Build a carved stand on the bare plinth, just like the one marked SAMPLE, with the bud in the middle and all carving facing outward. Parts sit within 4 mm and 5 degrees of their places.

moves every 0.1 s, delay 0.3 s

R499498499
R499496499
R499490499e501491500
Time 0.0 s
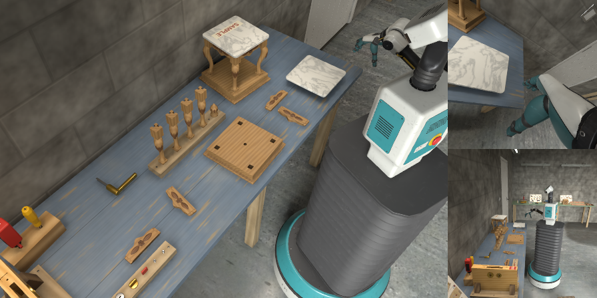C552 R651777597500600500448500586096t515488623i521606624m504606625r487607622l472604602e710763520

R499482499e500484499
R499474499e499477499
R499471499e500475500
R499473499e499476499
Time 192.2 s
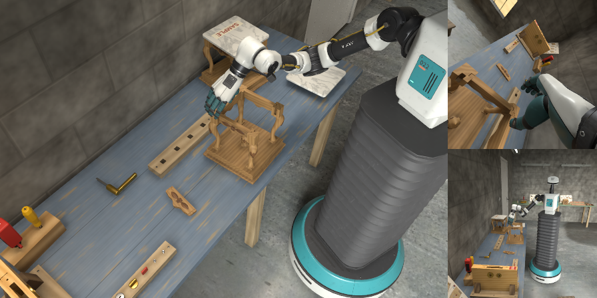C552 R497745488478596515442500418074t515502625i521591626m504592625r487592621l473590609e580735537

hold
B502501502
B510506508
B520512517
B529517524
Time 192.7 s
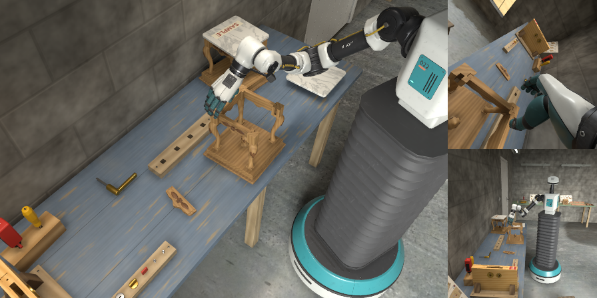C552 R497745488478596515442500419075t515502625i521591626m504592625r487592621l473590609e580735536

B536521530
B541524534
B541524535
B538523532
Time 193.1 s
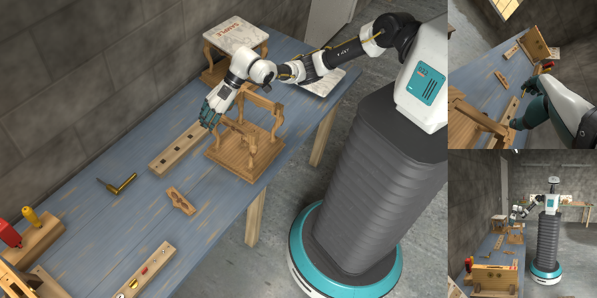C552 R490745465477596514447500415075t515502625i521591626m504592625r487592621l473590609e569736518

B533520528
B525515521
B515509514
B505503505
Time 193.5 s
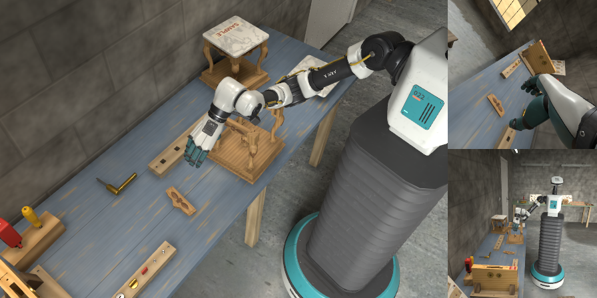C552 R482745431477596512456500410075t515502625i521591626m504592625r487592621l473590609e556735494

hold
hold
hold
hold
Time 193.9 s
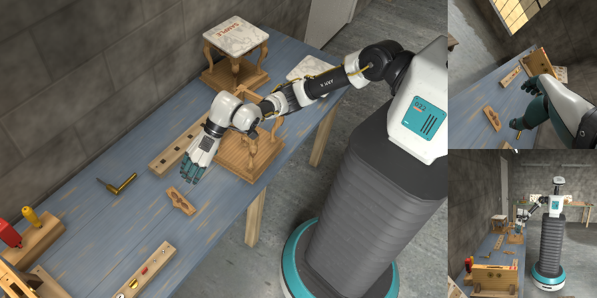C552 R481745424476596511458500409075t515502625i521591626m504592625r487592621l473590609e553734489

hold
hold
hold
hold
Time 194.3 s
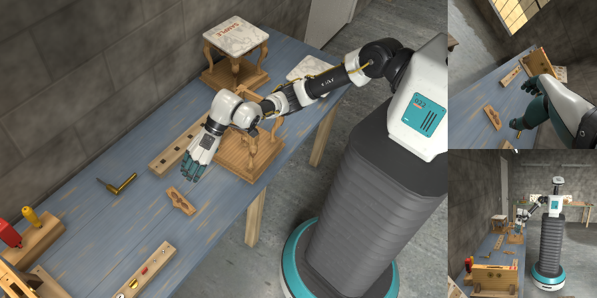C552 R481745424476596511458500409075t515502625i521591626m504592625r487592621l473590609e553735487

R493509501498502498500
R483521502497505497500
R474532503496508495500
R471538504495509494500
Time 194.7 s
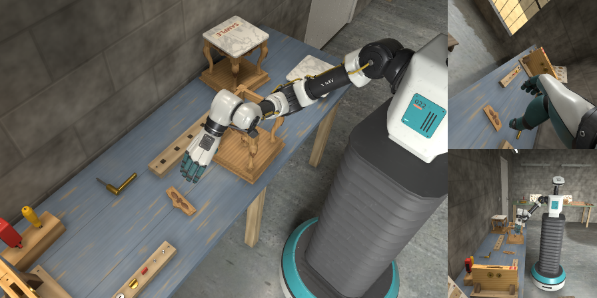C552 R479748424478597510456499410075t515502625i521591626m504592625r487592621l473590609e553735487

R471543507494510494500
R473546510495510495500
R477548513495511495500
R481548514496511495500
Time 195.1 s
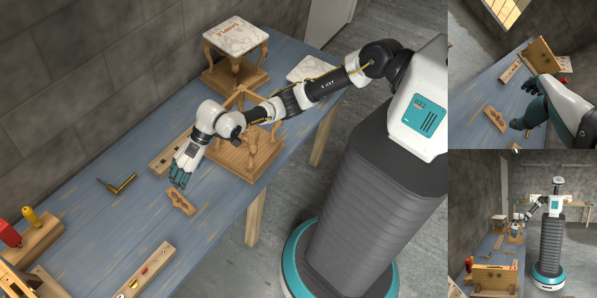C552 R469762426487599506446498416075t515502625i521591626m504592625r487592621l473590609e553736483

R486548515497511495500
R490545515498510496500
R494538513498508497500
R496529510498506498500
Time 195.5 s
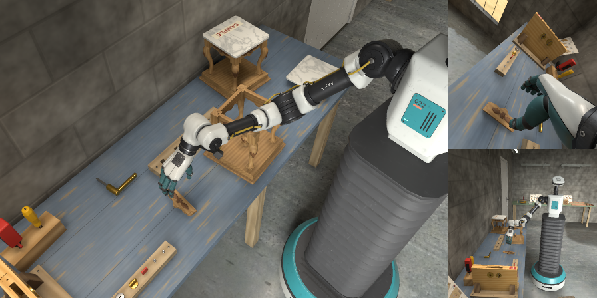C552 R460783431496600502434499425075t515502625i521591626m504592625r487592621l473590609e552736477

R499516506499504499500
hold
hold
hold
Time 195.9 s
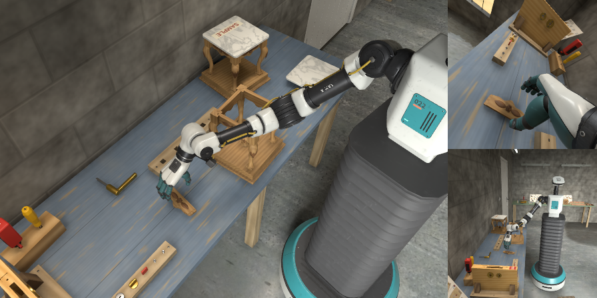C552 R458796435500600499427500431075t515502625i521591626m504592625r487592621l473590609e551736474

hold
R501498500
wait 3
R501509500
R501521499
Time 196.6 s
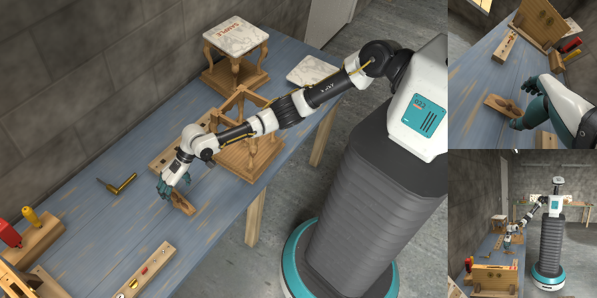C552 R458796435500600500427500431075t515502625i521591626m504592625r487592621l473590609e551736474

R502530498
R501531498
R501528500
R501521500
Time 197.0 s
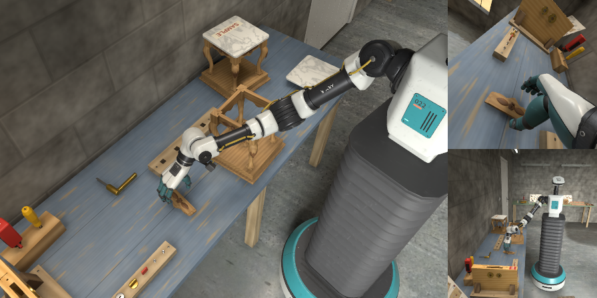C552 R458804435500600499427500431075t515502625i521591626m504592625r487592621l473590609e550735469

R502511500
hold
hold
hold
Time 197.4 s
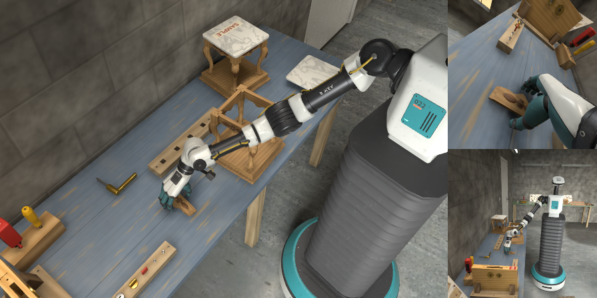C552 R458814435500600500427500431075t515502625i521591626m504592625r487592621l473590609e546731462

hold
R502497500
R503496500
hold
hold
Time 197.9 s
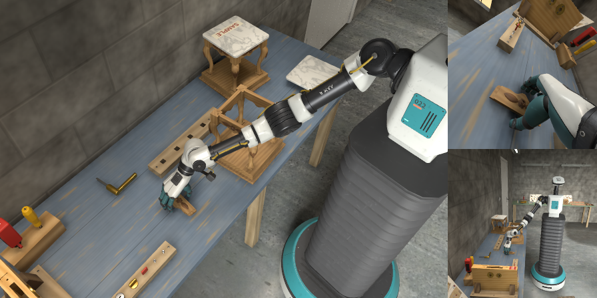C552 R458814435500600500427500431075t515502625i521591626m504592625r487592621l473590609e546731461

hold
hold
Rt500503500i500496500m500495500r500494500l500496500
Rl500496500
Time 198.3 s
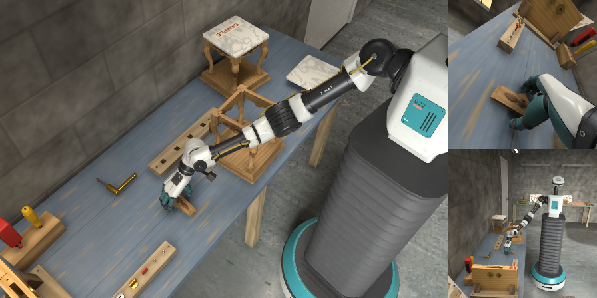C552 R458814435500600500427500431075t515502625i521591626m504592625r487592621l473590609e546731462

Ri500496500m500495500r500495500l499497500
Rt500503500i500496500m500495500r500495500l499501499
Ri500496500m500495500r500495500l499503498
Rt500503500i500496500m500495500r500495500l499507498
Rt500503500i500496500m500495500r500495500l499508498
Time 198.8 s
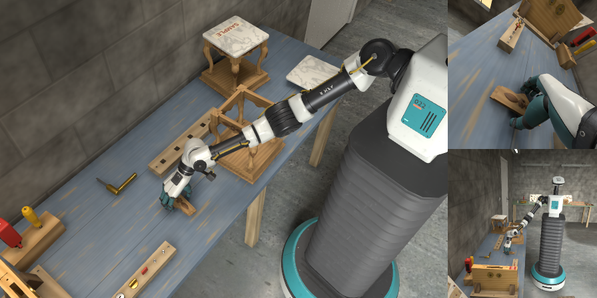C552 R458814435500600500427500431067t515504625i521587626m504587625r487586621l473583611e546731462

Rt500503500i500496500m500495500r500495500
Rt500503500i500495500m500495500r500495500
Rt500503500i500495500m500495500r500495500
Rt500504500i500495500m500495500r500495500
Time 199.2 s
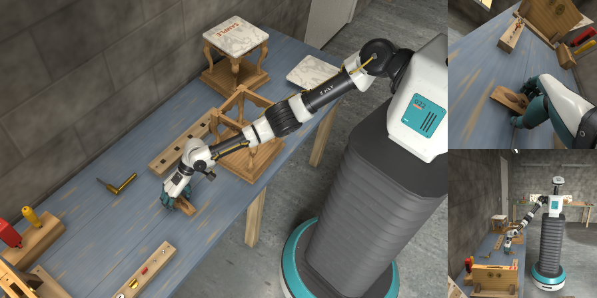C552 R458814435500600500427500431058t515508625i521582626m504580625r487580621l473587610e546731462

Rt500504500i500494500m500495500r500495500
Rt500504500i500494500m500495500r500495500
Rt500505500i500494500m500499500r500495500
Rt500505499i500497499m500499499
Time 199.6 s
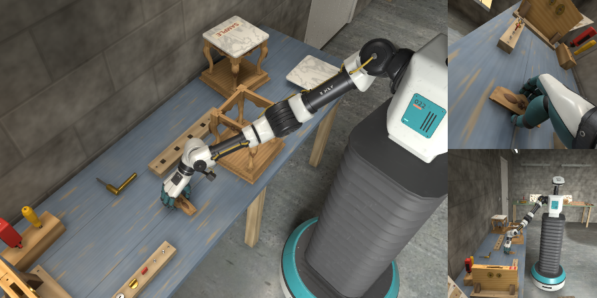C552 R458814435500600500427500431048t515512625i521576626m504575625r488573621l472590609e546731462

Rt501518497i500491498m500496498
Rt502530493i500485496m500492497l500499500
Rt502533492i500483496m500491498r500496499
R502490500t502533492i499481495m501489498r500495499l500499500
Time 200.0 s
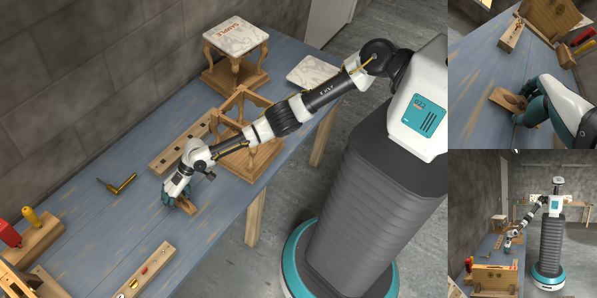C552 R458814435500600500427500431045t515513625i521572626m504573625r488568621l472590609e546731462

R502477500i499480495l500498501
R503467501502498501500m501489497
R504464502504496502500t502534491
R505470503506493502500i499481495l500501500
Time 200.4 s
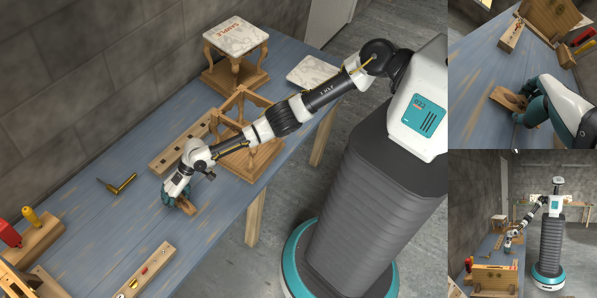C552 R458812435500600500427500431042t516515624i521572625m504572625r487568621l472589609e548734465

R506479503509489503500
R506485504512486504500
R507487504513486505500
R507486505513486505500
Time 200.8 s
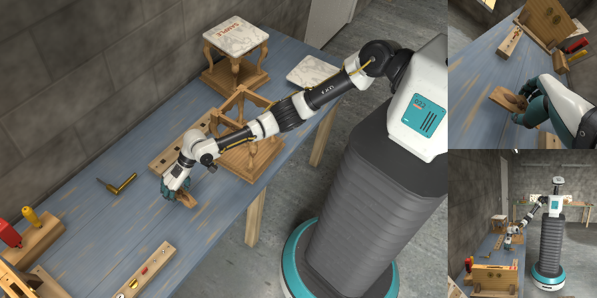C552 R459799436497600506432503426042t516515624i521572626m504572625r487567621l472588610e552737472

R507486505513487505500
R507485506513487505500t500534491r501495499
R508484507513487505500
R508482507513487505500
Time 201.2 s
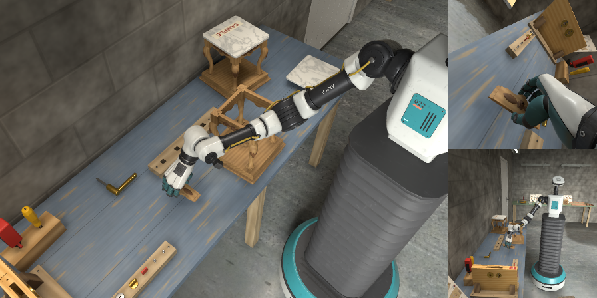C552 R461795438487597522448513416042t516515624i521572626m504572625r487567621l472588610e554738474

R508482508514487505500
R508481508514488505500
R509480508514488505500
R509479508515488505500
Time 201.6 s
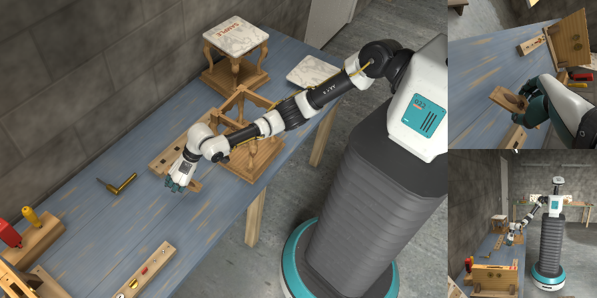C552 R463788442474590536462525411042t516515624i521572626m504572625r488567622l472588610e556740476

R510478508515488505500
R511476509515489505500
R511475510515489505500
R512474510516490504500
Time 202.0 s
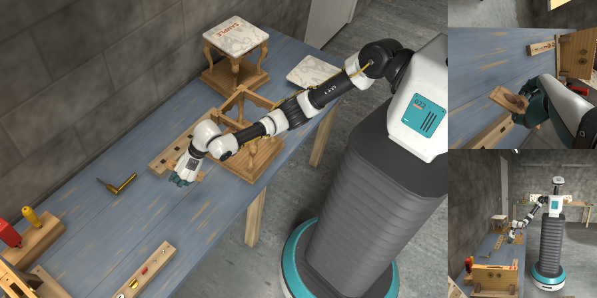C552 R465780446460578548475541412042t516515624i521572626m504572625r488567622l472588610e559742478

R513472510516490504500
R515470510516490505500
R517469512517491505500
R519468512517492505500
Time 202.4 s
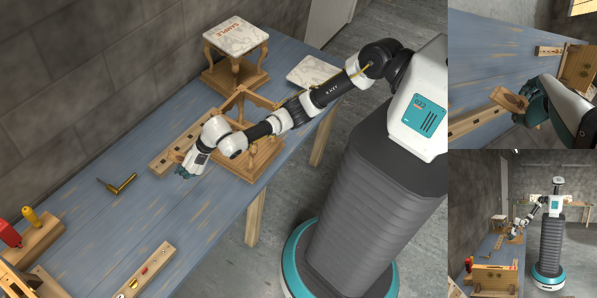C552 R469770450447564556485558420042t516515624i521572626m504572625r488567622l472588610e561743480

R520467513517492504500
R523465514517492504500
R526463515518493504500
R528462515518494504500t499534491
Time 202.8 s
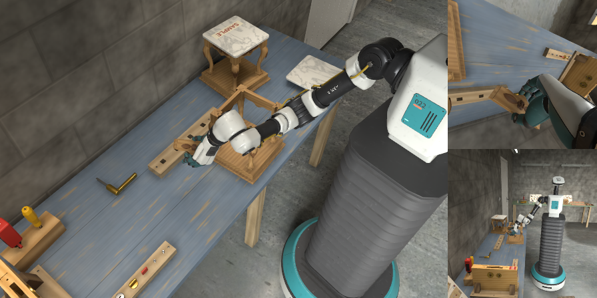C552 R475757455435546561490574433042t516515624i521572626m504572625r488567622l472588610e565745483

R530463516517495504500
R529467515515496503500
R525472513512497503500
R517482508508499502500
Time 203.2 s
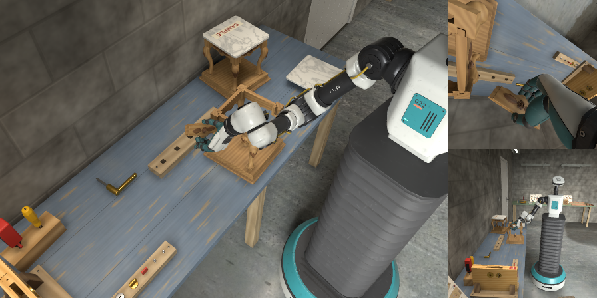C552 R485742462427527562491587452042t515515624i521572626m504572625r488567622l472588610e569746486

R508491503
hold
hold
hold
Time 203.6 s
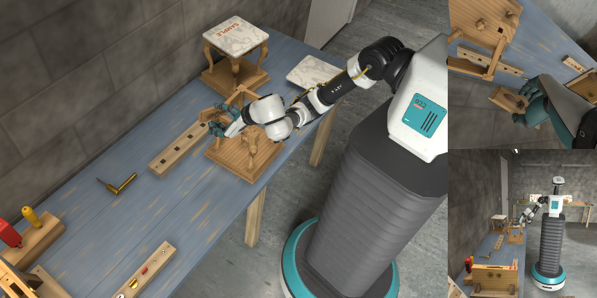C552 R494732467423515562490593465042t515515624i521572626m504572625r488568622l472588610e571747488

hold
R501498499
B498503498
B494510492
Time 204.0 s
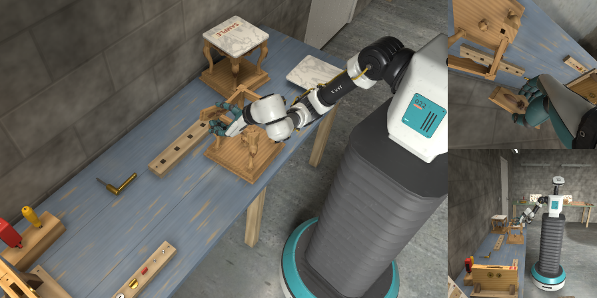C552 R494732467424515563490593465042t515515624i521572626m504572625r488568622l472588610e571747488

B487520484
B481529477
B476536472
B474540469
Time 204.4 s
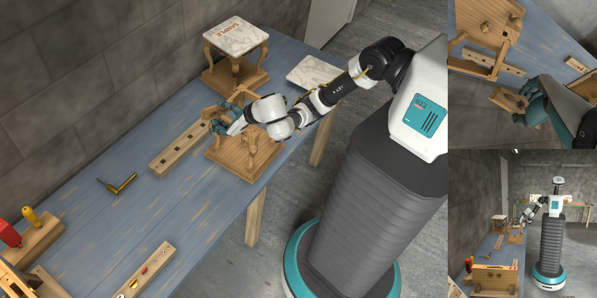C552 R498733470425515565489593466042t515515624i521572626m504572625r488568622l472588610e578748487

B474540469
B475538470
B480531475
B485523482
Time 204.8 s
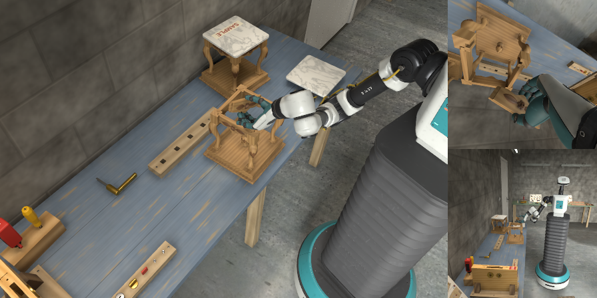C552 R523732476431515571485593467042t515515624i521572626m504572625r488568622l472588610e602748487

B492513490
hold
hold
Rr500494498
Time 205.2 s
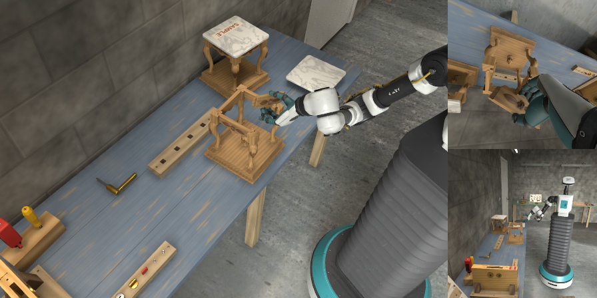C552 R538731480435514575484593468042t515515624i521572626m504572625r488568622l472588610e616747488

hold
hold
hold
hold
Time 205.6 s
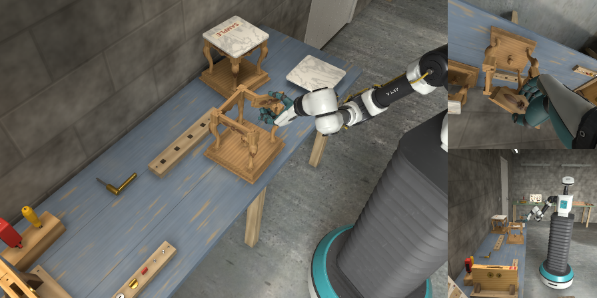C552 R536732480436515575484593468042t515515624i521572626m504572625r487567622l472588610e616747488

hold
hold
R501504501503497500500
R502510502507494499500
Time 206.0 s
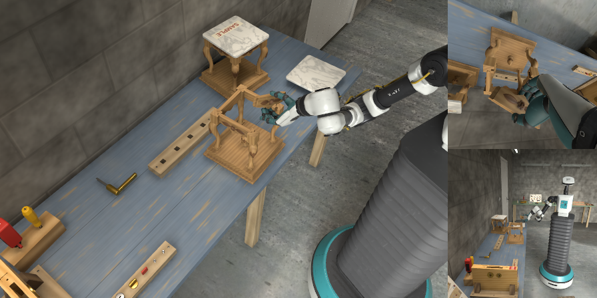C552 R537732480435515575484593468042t515515624i521572626m504572625r487567622l472588610e616747487

R503516505510492498500
R504519506511491498500
R504520507512489498500
R503519506512489498500
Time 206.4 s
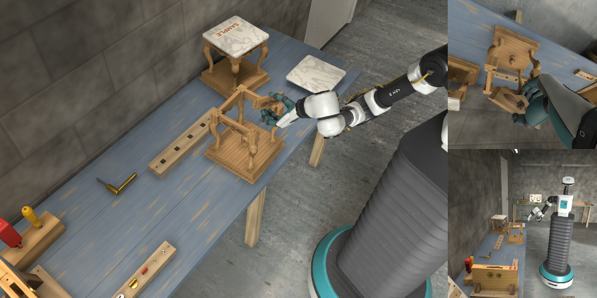C552 R537736481431510571487596474042t515515624i521572626m504572625r487567622l472588610e621748490

R502516505510491498500
R502512504507494498500
R502506501504496499500
hold
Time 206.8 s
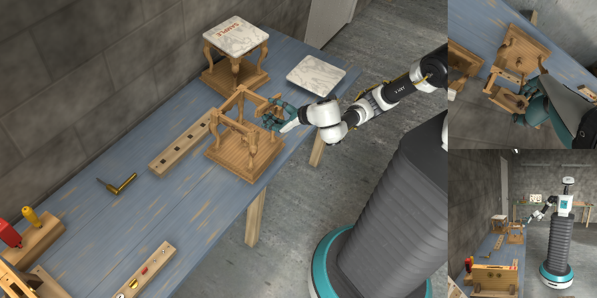C552 R537744484421501562492599489042t515515624i521572626m504572625r487567622l472588610e631748497

R500498498500500500500
hold
hold
R500499499
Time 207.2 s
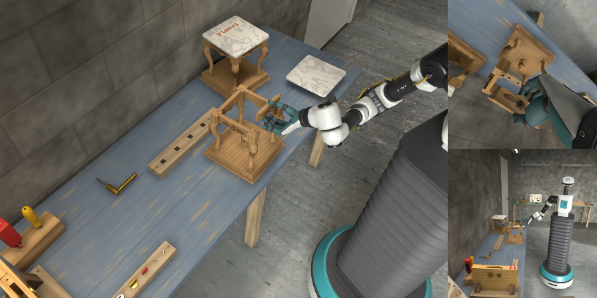C552 R538746484419500559494599492042t515515624i521572626m504572625r487567622l472588610e633747499

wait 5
R499499498
R498500498
hold
hold
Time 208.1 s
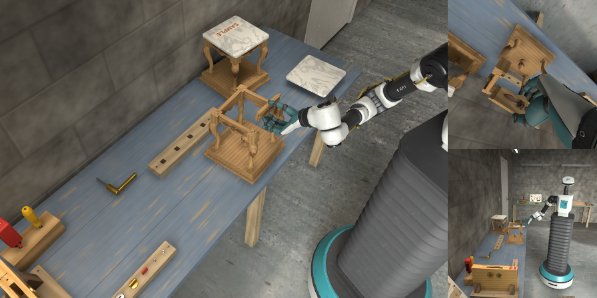C552 R537746485419500559494599491042t515515624i521572626m504572625r487567622l472588610e632747499

R501498498
hold
R501502498
R501512499500500498500
R502520499501500497500
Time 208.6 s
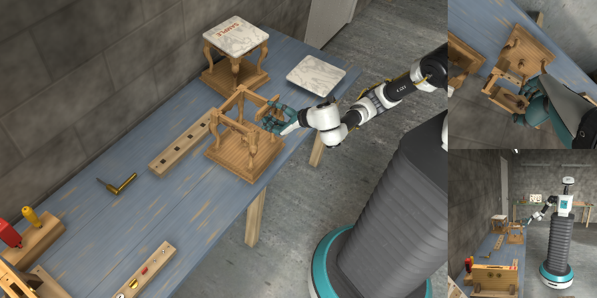C552 R537746484419500559494599491042t515515624i521572626m504572625r487567622l472588610e632748498

R501520499
R501515499
R502510500
R503507501500500499500
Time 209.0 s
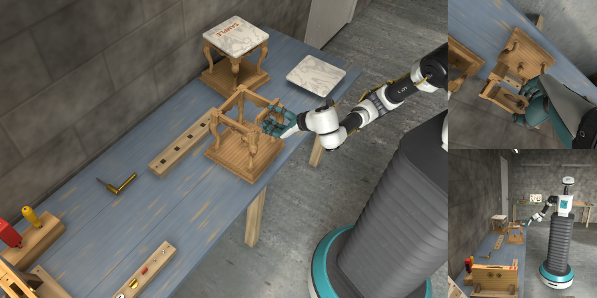C552 R537753484420502559496600492042t515515624i521572626m504572625r487567622l472588610e635749496

R502504502501500498500
R501503501502500498500
R501502500504500498500
R501502498504500497500
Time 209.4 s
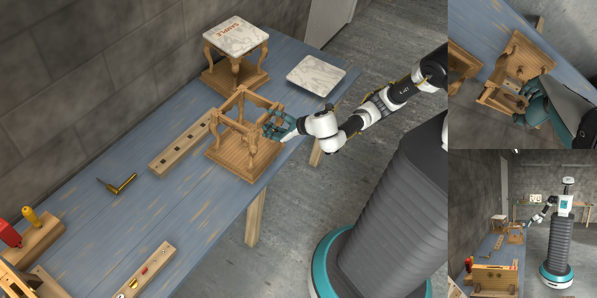C552 R538757485420502559498600493042t515515624i521572626m504572625r487567622l472588610e637749497

R500502498504500497500
R500503498503500497500
R499506498503500498500
R499510497
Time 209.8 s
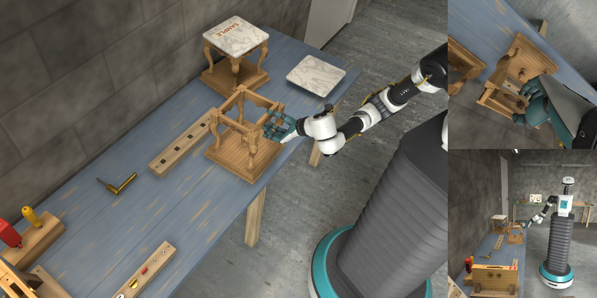C552 R538758485420502559502600499042t515515624i521572626m504572625r487567622l472588610e637751494

R499513497
R500512498
R500507499
R501502499r501493498
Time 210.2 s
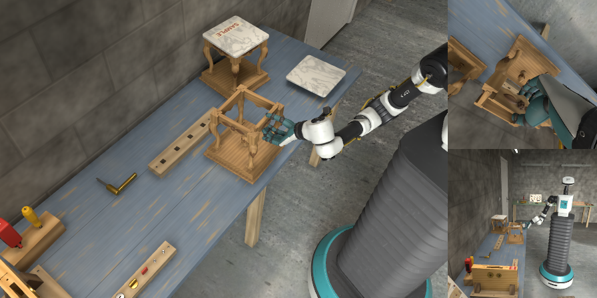C552 R538762485420502559503600500042t515515624i521572626m504572625r487567622l472588610e638752491

hold
hold
Rt500530493i499483495m500490497r501494498
Rt500514498i500492498m500496499r500497499
Rt500499500i500501500m500501500r500501500
